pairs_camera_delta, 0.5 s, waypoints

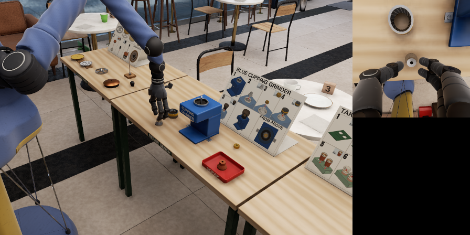R -91 -17 1598, -1 86 51, 53 44 -73, 37, tips 0 -30 176, 15 29 178, -15 29 178. Base. Camera 1683, 2 -84 -53

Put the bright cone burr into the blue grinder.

position x=+0 y=+20 z=+13 rotation rx=+0.1 ry=+0.0 rz=-0.1 grip=+1 thumb thumb_x=+0 thumb_y=+0 thumb_z=+0 index index_x=+0 index_y=+0 index_z=+0 middle middle_x=+0 middle_y=+0 middle_z=+0 | base forward=+0 left=+0 turn_left=+0.0
